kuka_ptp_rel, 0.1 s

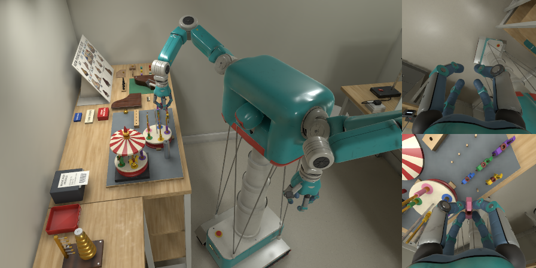R joints 34 107 -47 129 -85 69 55, 299 -444 142, 0 0 -100, -95 31 0, 16, tips 0 -15 123, 15 0 123, 0 14 123, -16 0 122. L joints 30 133 -25 143 -56 66 -1, 232 387 255, 0 -1 -100, 82 -58 0, 30, tips 0 22 123, 22 0 123, 0 -21 123, -22 0 123. Torso joints 512. Base. Camera 803 692 1010, -41 -64 -65, -85 53 2

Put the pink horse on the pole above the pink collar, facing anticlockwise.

R: PTP_REL {A1 1.35, A2 -1.09, A3 1.13, A4 -0.93, A5 0.91, A6 2.43, A7 -6.81}
R: GRIP(1.2)
